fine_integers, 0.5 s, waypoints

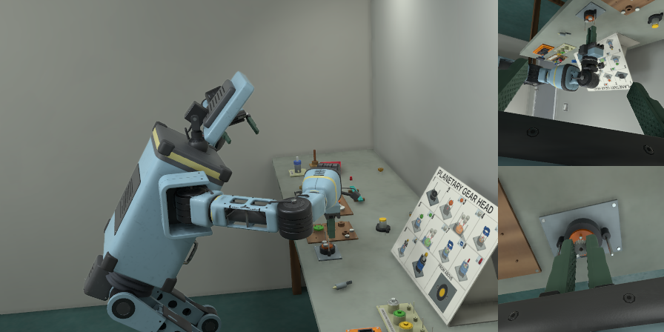R 526 -216 873, 1 1 -100, -17 -98 -2, 13. L 325 152 1154, 29 -73 -62, 95 29 12, 110. Base. Camera -54 -1865 1645, 18 94 -29, 97 -22 -8
52551,-21633,87297,-31142,2734,-77,1315,32514,15176,115357,14214,18038,-5559,11000,0,0,0

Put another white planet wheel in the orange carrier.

52484,-21509,86034,-31131,2867,-72,13,32519,15179,115354,14214,18039,-5556,11000,0,0,0
